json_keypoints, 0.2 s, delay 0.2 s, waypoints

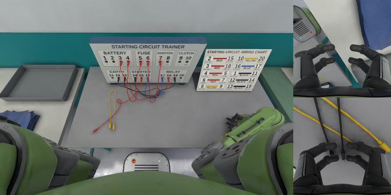R 330 -558 831, 15 -2 -99, -83 54 -14, 19, tips 18 -19 129, 18 17 128, -18 17 128, -18 -16 129. L 251 643 976, 7 -4 -100, 45 89 0, 33, tips 19 25 131, 18 -24 131, -18 -24 131, -18 24 131. Base. Head 0 60. Camera 98 1 1592, 50 0 -87, 0 -100 0
{"right": {"points": [312.2, -555.6, 949.6, 346.6, -568.1, 833.7, 314.1, -546.9, 828.4], "thumb": [18.1, -18.6, 128.9], "index": [18.4, 16.6, 128.5], "middle": [-18.4, 17.0, 128.2], "ring": [-18.4, -16.1, 128.5]}, "left": {"points": [243.6, 647.3, 1096.1, 263.4, 666.5, 976.3, 239.4, 619.0, 976.6], "thumb": [18.8, 24.8, 130.8], "index": [18.4, -24.4, 130.8], "middle": [-18.4, -24.3, 130.7], "ring": [-18.4, 24.2, 130.6]}, "base": [0.0, 0.0, 0.000], "head": [0.001, 1.047]}

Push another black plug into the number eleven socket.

{"right": {"points": [309.5, -553.2, 938.3, 345.4, -567.3, 822.7, 310.2, -544.4, 816.8], "thumb": [18.1, -19.7, 131.0], "index": [18.4, 19.0, 131.3], "middle": [-18.4, 19.5, 131.0], "ring": [-18.4, -19.4, 130.8]}, "left": {"points": [243.7, 647.7, 1095.9, 263.1, 666.9, 976.1, 239.4, 619.6, 976.4], "index": [18.4, -23.9, 130.7], "middle": [-18.4, -24.0, 130.5], "ring": [-18.4, 23.8, 131.0]}, "head": [0.010, 1.040]}
